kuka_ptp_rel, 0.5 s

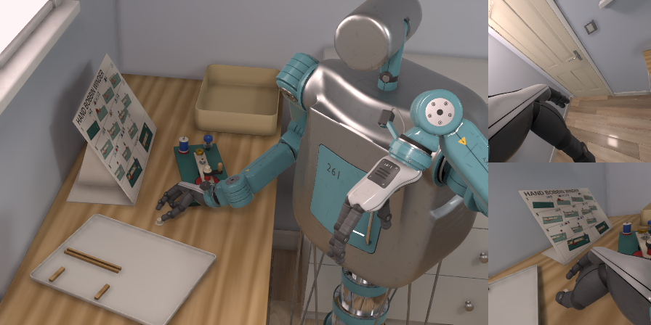R joints -34 19 3 117 -49 -63 157, 293 -472 38, 78 -25 -57, -29 -96 1, 18, tips 15 24 125, 15 70 125, 6 44 74. L joints 107 55 -51 116 84 -111 54, 425 267 504, 0 0 -100, -100 0 0, 96, tips 15 12 123, 21 -106 124, 4 -106 125. Torso joints 343. Base. Camera 1133 766 1188, -56 -62 -55, -76 65 5

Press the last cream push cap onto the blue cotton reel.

R: PTP_REL {A1 0.85, A2 8.48, A3 2.32, A4 7.67, A5 20.61, A6 -11.16, A7 -23.34}
R: GRIP(17.5)
